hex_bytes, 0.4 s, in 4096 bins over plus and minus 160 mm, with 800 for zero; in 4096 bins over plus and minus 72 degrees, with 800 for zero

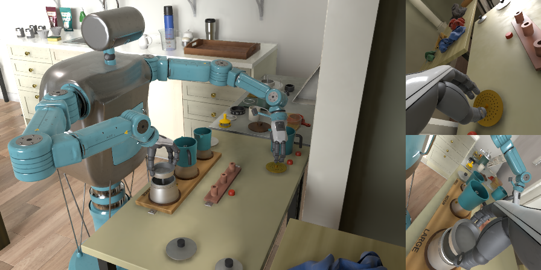R -142 608 1024, 0 100 0, 65 0 76, 74, tips 15 2 124, 24 91 125, 6 90 125. L 266 687 1216, -1 100 0, -9 0 100, 29, tips 15 -25 124, 23 -69 126, 6 -69 125. Base. Camera 740, -1 44 90, 100 2 0

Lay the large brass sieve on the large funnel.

7FD7FE877800800800629800800800800800800800800800800800800800800800B1E800800800800800800800800800800800800
